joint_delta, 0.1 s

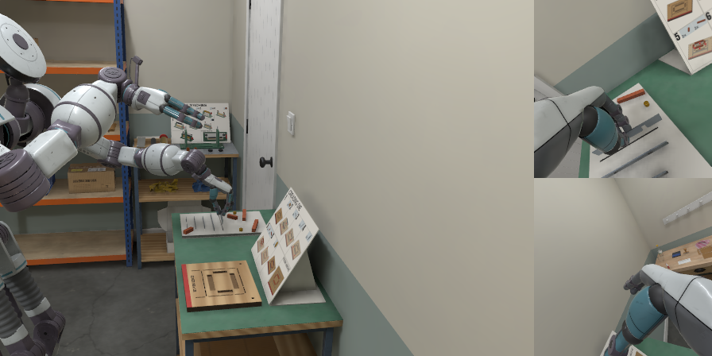R joints 104 54 -60 129 -147 102 -36, 700 -212 1436, 83 35 -43, 39 -92 2, 119, tips 21 -14 152, 30 130 154, 6 130 155. L joints 43 55 -31 102 35 -68 44, 721 418 896, 2 0 -100, -98 -21 -1, 0, tips 21 -48 153, 34 -66 154, 8 -67 154. Torso joints 521. Base. Camera 956 -1736 1729, -2 95 -30, 100 3 3

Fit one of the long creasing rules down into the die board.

R500501500500500499500500t500500500 L535456482511471446515500t501493498i499504499m500503499 B500500500
